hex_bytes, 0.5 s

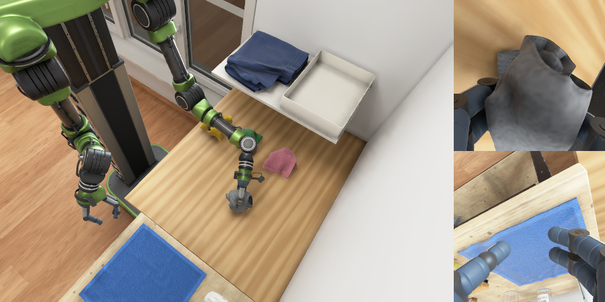R -372 1010 326, 24 91 -34, 86 -4 51, 37, tips 0 -27 146, 12 27 146, -12 27 146. L 116 1165 461, -8 83 -56, -13 -56 -82, 21, tips 0 19 146, 12 -21 147, -12 -19 147. Base. Camera 1241, 4 85 52, 100 -5 0

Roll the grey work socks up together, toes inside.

8007FC801800800800B4980080080080080080080080080080D8B5A1169C8217DEDB1800800800800800800800800800800800800
